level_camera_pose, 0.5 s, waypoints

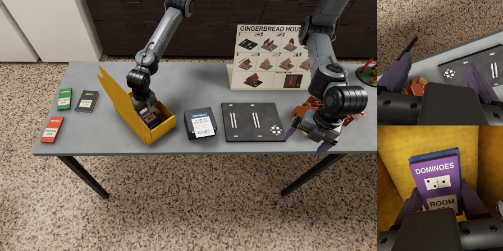R -165 786 576, 0 100 0, 74 0 67, 64. L 389 601 340, 0 100 0, -85 0 52, 94. Base. Camera 1678, 3 83 55, 100 -3 0
R459696394500600500574500567064 L597650335500600500415500552094 B500500500

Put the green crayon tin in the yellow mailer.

R459694394500600500574500567078
